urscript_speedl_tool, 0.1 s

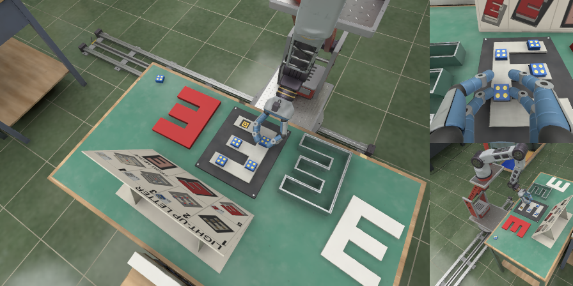R 111 757 386, -40 64 -66, -86 0 52, 24, tips 18 -20 146, 18 20 147, -18 20 147, -18 -21 147. Base. Camera 801, -7 89 45, 100 7 0

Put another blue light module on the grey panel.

speedl(in_tool([0.000, 0.000, 0.000, 0.00, 0.00, 0.00]), a=5)
rq_move(176)
set_thumb([0.000, -0.035, 0.000])
set_index([0.000, 0.044, 0.000])
set_middle([0.000, 0.050, -0.001])
set_ring([0.000, -0.051, -0.001])
set_base([0.000, 0.000, 0.00])
